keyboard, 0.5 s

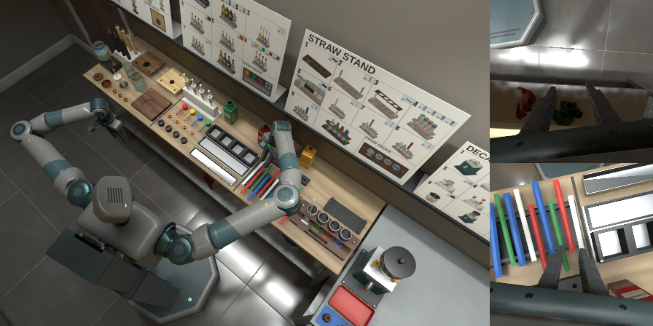R 75 1397 718, -25 96 -15, -48 1 88, 28. L -676 1404 873, 0 100 0, -88 0 47, 55. Base. Camera 1488, -1 89 46, 100 2 0

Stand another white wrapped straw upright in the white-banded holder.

R> a1 f15 w26 i3 q12 l3
